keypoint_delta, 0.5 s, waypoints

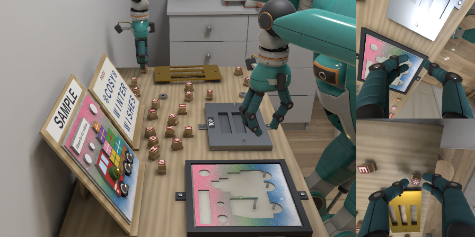R -125 517 1321, 0 100 1, -10 -1 100, 28, tips 0 -23 145, 12 22 147, -12 22 147. L 185 454 781, -1 100 0, 92 0 38, 29, tips 0 23 146, 12 -22 146, -12 -22 146. Base. Camera 1408, 0 49 87, 100 1 0

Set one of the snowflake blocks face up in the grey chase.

R501512500499499495497499504t500500500i500500500m500500500 L500500500504500502496500498t500500500i500500500m500500500 B500500500
